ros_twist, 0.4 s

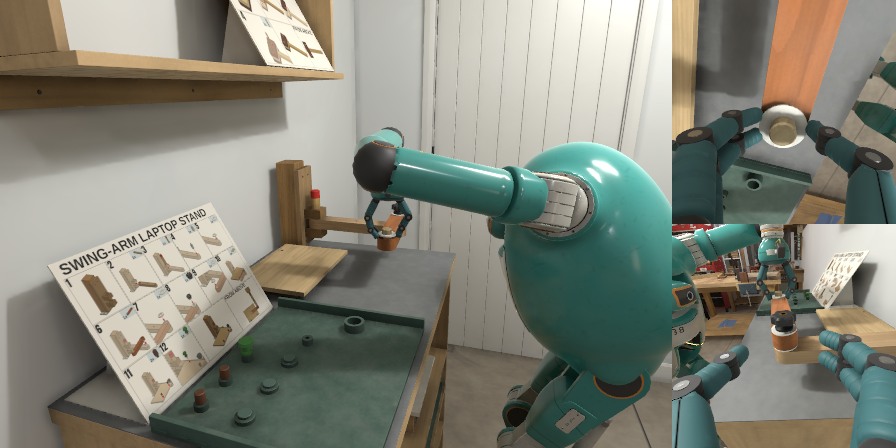R 489 -228 180, -12 98 -17, 99 12 0, 70, tips 0 -44 145, 12 42 147, -12 43 147. L 430 102 157, 2 1 -100, -94 -35 -2, 41, tips 0 30 145, 12 -28 146, -12 -28 147. Base. Camera 39 1124 510, 45 -85 -29, -89 -46 -3

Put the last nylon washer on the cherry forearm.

right_twist: {linear: {x: 0.000, y: 0.000, z: 0.000}, angular: {x: 0.00, y: 0.00, z: 0.00}}
right_gripper: {position: 0.070}
right_thumb: {thumb_x: 0.000, thumb_y: 0.000, thumb_z: 0.000}
right_index: {index_x: 0.000, index_y: 0.000, index_z: 0.000}
right_middle: {middle_x: 0.000, middle_y: 0.000, middle_z: 0.000}
left_twist: {linear: {x: 0.000, y: 0.000, z: 0.000}, angular: {x: 0.00, y: 0.00, z: -0.04}}
left_gripper: {position: 0.056}
left_thumb: {thumb_x: 0.000, thumb_y: 0.021, thumb_z: 0.000}
left_index: {index_x: 0.000, index_y: -0.027, index_z: 0.000}
left_middle: {middle_x: 0.000, middle_y: -0.027, middle_z: 0.000}
cmd_vel: {linear: {x: 0.000, y: 0.000}, angular: {z: 0.000}}
